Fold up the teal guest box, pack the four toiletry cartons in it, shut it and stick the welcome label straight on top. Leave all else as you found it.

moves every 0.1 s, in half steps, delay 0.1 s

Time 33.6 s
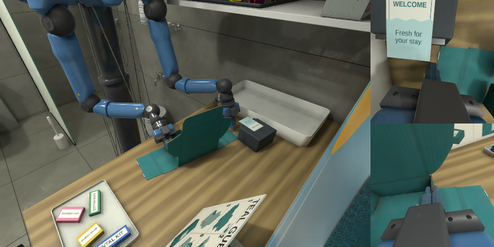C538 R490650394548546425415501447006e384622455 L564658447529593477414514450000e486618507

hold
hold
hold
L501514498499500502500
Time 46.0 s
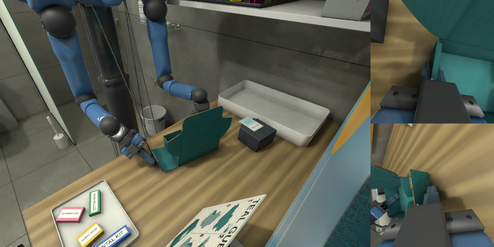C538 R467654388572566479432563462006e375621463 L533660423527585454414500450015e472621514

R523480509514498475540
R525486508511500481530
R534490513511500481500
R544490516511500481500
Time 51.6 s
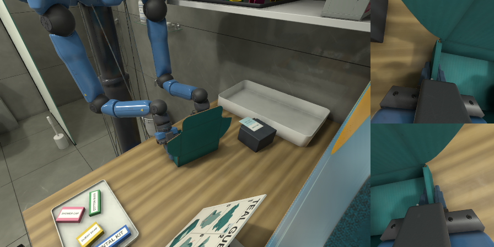C538 R488659397527585454413501452015e397620450 L533659423526585454414499450015e472621513

R498544499499500502508
R498540499497500500510
R497540497497500503505
R500540497497500503500
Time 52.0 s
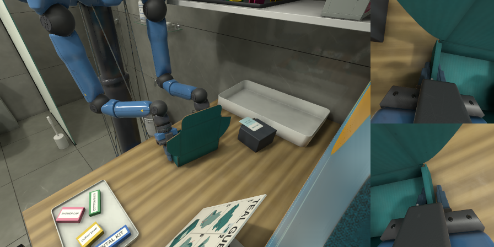C538 R487660397525585454412501452024e398620449 L532659423526585455414500450015e472621513

hold
R500536500497500500503
R499514502 L501498496
R493488505 L501494496
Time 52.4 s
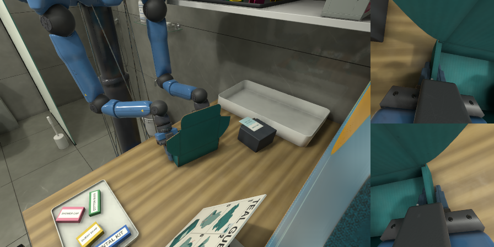C538 R488660397526585455412501452020e398620449 L533660423526585454414499450015e472621513

R497462510496500502500 L501494496
R497440510
R488424514
R477420512
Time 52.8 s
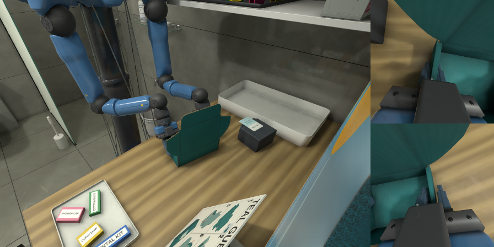C538 R486651399525585454412499452027e398621450 L533659422526585454413499450015e472621513

R457442495503502500500
R436470477506504502500
R418488464509506502500
R409498459510506503523
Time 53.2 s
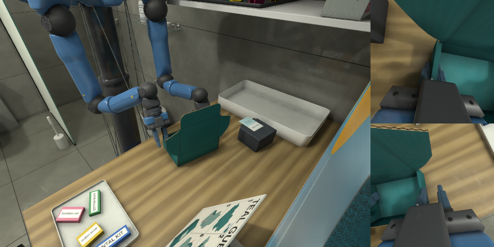C538 R475639397523586455412500453027e395621450 L533659423526585454413499450015e472621514

R410502455510506503500
R417504450509506502500 L497498500
R422508441507506504500 L491500495500498500500
R428512433508506506500 L484500491
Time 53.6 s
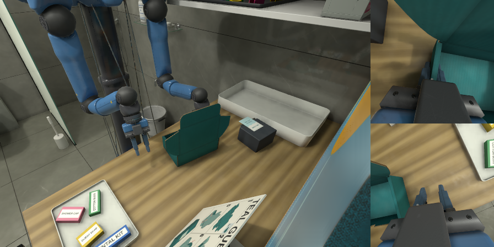C538 R453640384520590462409502458047e386622451 L532659422526585454414499450015e472621513

R431514430509506505500 L475500486500496500500
R429512429509506505500 L467500483500494500500
R429512429509506505500 L466500481500494500500
R429512429509506505500 L463498482499494502500
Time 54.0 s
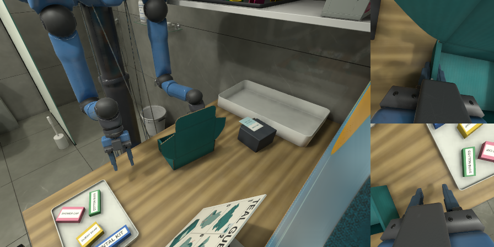C538 R440643370515593467408502461050e387622448 L526659419528585455415499447015e471621514

R429510429507508504500 L463498482499494502500
R431510430507508504500 L467500483500496500500
R431512430509506505500 L475500486500496500500
R434512436508504506500 L479500490
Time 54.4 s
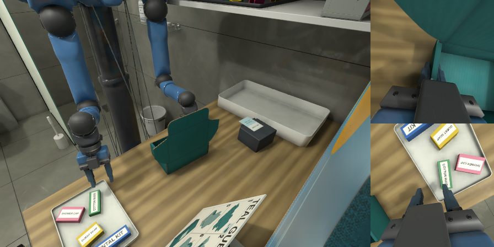C538 R424645354511596473406502466050e388620439 L519659415529585456418499443015e470621513

R460506461505504504500
hold
hold
hold
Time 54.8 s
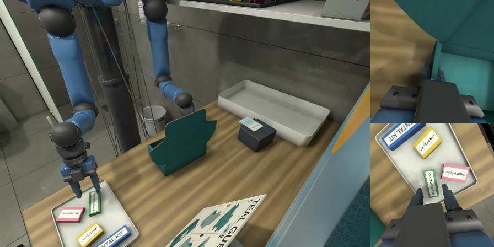C538 R416647347509597476405501468050e389619432 L517659414530585456418499443015e469621513

L500498500
hold
R498500499 L498498499
R497500500 L497498500
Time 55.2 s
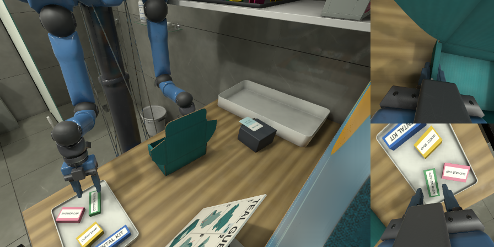C538 R417647347509597476405501468050e389619432 L517659414529585456418499443015e470621512

hold
R500498503 L499498502
hold
hold
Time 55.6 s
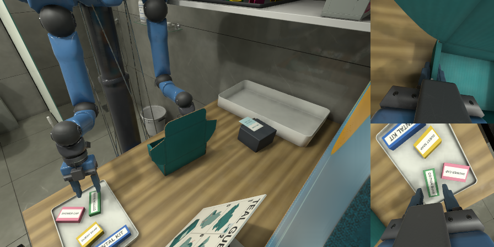C538 R416647347509597476405501468050e389619432 L516658414529585456418499443015e469621513

R501526498499498502497 L500500500500500500512
R504550495499496502496
R504550498
R502540501498500499497
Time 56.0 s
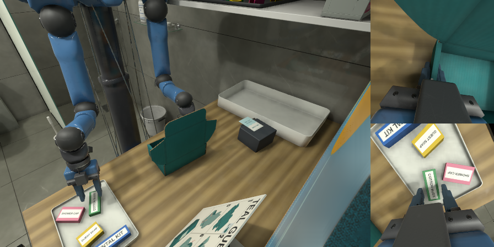C538 R417654346508597476406500467046e388619434 L516659414530585456418499443015e469621513

R499530502
R499520502
R500510500
R500504500
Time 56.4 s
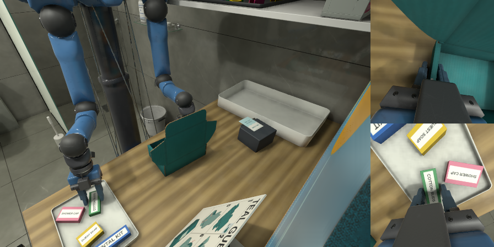C538 R417660347509596475406500467043e388620436 L516658414529585456418499443027e469621513

hold
R500500500500500500497
R500498500500500500496
hold
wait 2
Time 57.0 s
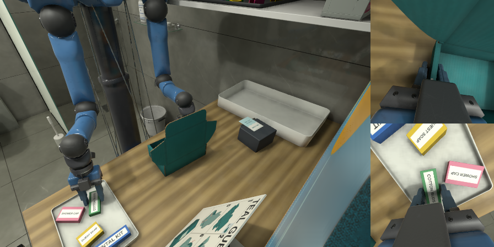C538 R417660347509596475406500467043e388620436 L516659414529585456418499443027e469621513

R500500500500500500497
hold
R500500500500500500497
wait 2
R502496501 L500496500
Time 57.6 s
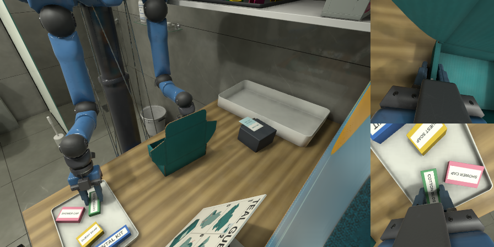C538 R417660347509596475406500467036e388620436 L516659414529585456418499443027e469621513

R508472509500498500500 L497474503
R517446517 L494448508498500499500
R532444530500496500500 L493426515489500491500
R545456543500494500500 L496416523479498485497
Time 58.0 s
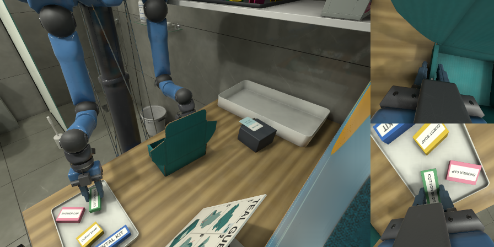C538 R419654348509596475406500466036e388620436 L516653415530585456418499443027e469621513

R555468555500492500500 L514426530474496481500
R566474564500490500500 L535440535474494478500
R569478567500490500500 L551450538473492477500
R571482568503490500500 L560456541473490477500
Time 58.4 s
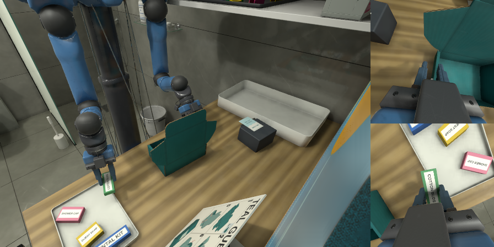C538 R431646360510596475408500460036e390620439 L519636421542571443420500441027e465622523

R571482568503488500500 L563458540473488479497
R571482568500488500500 L561458539473488479500
R571482568500490500500 L556452532474490478497
R571482568501490498500 L554446523475488476500
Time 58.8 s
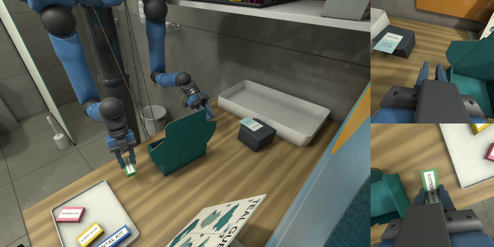C538 R447642376512596477412499453036e392621443 L532626430557549434425500434021e459621533

R573484565501490498500 L549440507477486475497
R576490562501492498500 L545434494480486475500
R580496557501494498500 L544430488480486475497
R581498556 L543432489480486475500
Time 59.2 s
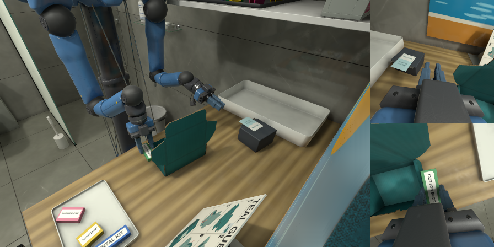C538 R463638391514596477415500447036e398620444 L543613432570526434431501427015e458621533

R582500554500496500500 L543430492478486473497
R582500554 L543428492477486475500
R584500556501498498500 L543430492478486476497
R584502556501498498500 L541434493480486477500
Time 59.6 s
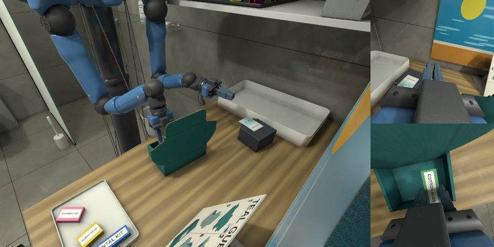C538 R482638403514596478417499445036e408617444 L553597430580500440440501420007e462622527

R582502554501496498500 L525460495489492485500
R576500549 L507488498497498495500
R545500530 L499498502
R514498512
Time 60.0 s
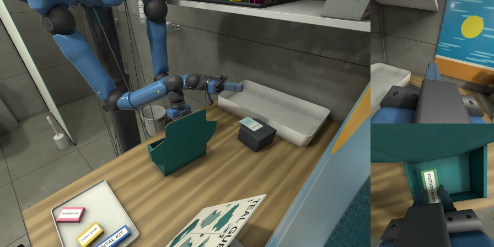C538 R500639415514597478418500443036e420613446 L559588429583486445445500417000e466622522

hold
hold
hold
hold
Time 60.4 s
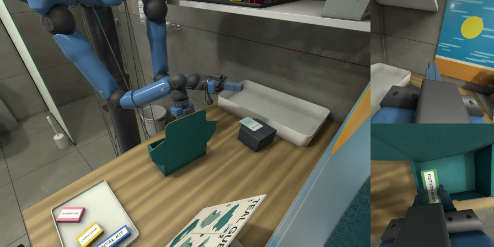C538 R502639417515597479418500443036e421612446 L559588429582486445445500417000e466622522

L503500503
R500500500 L503500503
hold
hold
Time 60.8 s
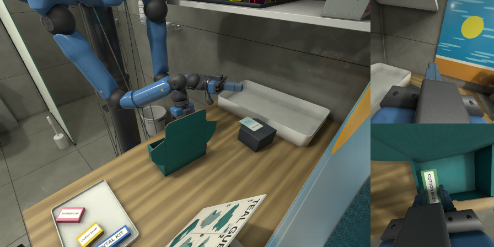C538 R502639416515597479418500443036e421612446 L559588429583486445445500417000e466622522

R509540484
R519580472
R515582479 L500502500
R508566488
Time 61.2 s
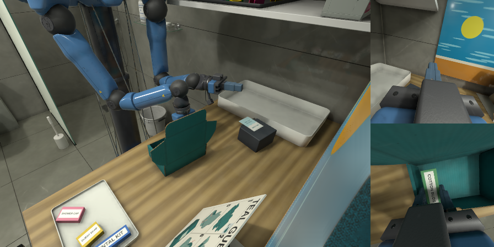C538 R504648413515597479418500443036e421612445 L559588429583486445445500417000e466622522

R501550496
R500536500498500499507
R499520502
hold
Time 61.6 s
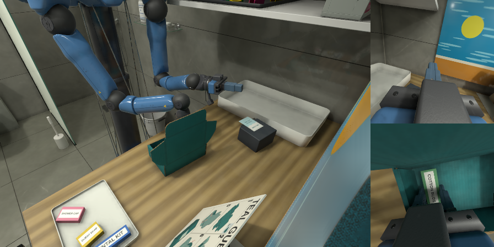C538 R505660412515597479418500443036e420613445 L559589429583486445445500417000e466622522

hold
R500494500
R496468505
R491440511
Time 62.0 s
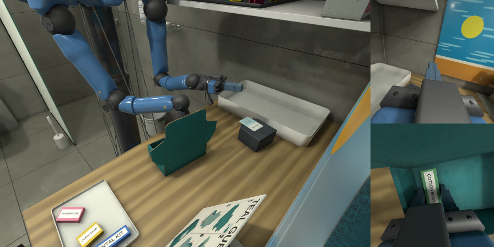C538 R505660412515596478418500443043e419613445 L559589429583486445445500417000e466622522

R481430513500502500500
R471432509500504500500
R457446495500508500500
R443462480500512500500
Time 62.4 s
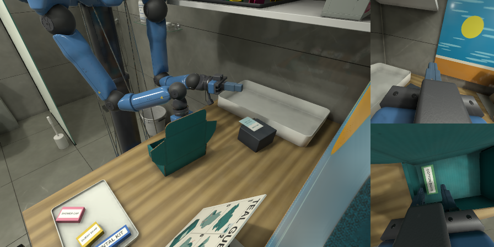C538 R500644414515596478417501445043e417614446 L559589429583486445445500417000e466622522

R432478466500516500500
R424490454498520499500
R419496447498522499500
R418498446500522500500
